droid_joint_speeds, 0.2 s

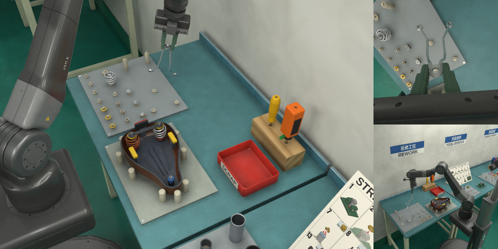R joints -32 52 56 12 76 -32, 597 313 219, -15 14 -98, 86 -47 -20, 22. Torso joints 528. Base. Camera 145 -737 1002, 31 63 -72, 89 -45 -1

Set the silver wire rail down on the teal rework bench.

[-0.02, -0.01, -0.04, -0.21, -0.02, 1.16, 1.00, 0.000, 0.000, 0.000, 0.00]
